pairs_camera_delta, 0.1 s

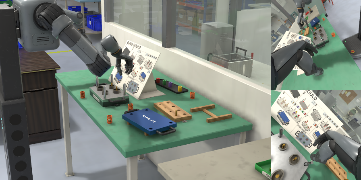R -64 -103 2281, 3 94 34, 77 -24 59, 31, tips 17 23 123, 26 71 125, 6 70 125, -13 40 66. L -330 -227 2581, 0 95 33, -64 -25 72, 61, tips 17 -8 124, 27 -85 125, 6 -86 125, -13 -40 67. Base. Camera 828, -1 -94 -33

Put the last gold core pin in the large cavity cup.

R: position x=+36 y=+22 z=-32 rotation rx=+0.0 ry=+1.4 rz=+0.5 thumb thumb_x=+0 thumb_y=+0 thumb_z=+0 index index_x=+0 index_y=+0 index_z=+0 middle middle_x=+0 middle_y=+0 middle_z=+0 ring ring_x=+0 ring_y=+0 ring_z=+0 | L: position x=+0 y=+0 z=+0 grip=-1 thumb thumb_x=+0 thumb_y=+0 thumb_z=+0 index index_x=+0 index_y=+0 index_z=+0 ring ring_x=+0 ring_y=+0 ring_z=+0
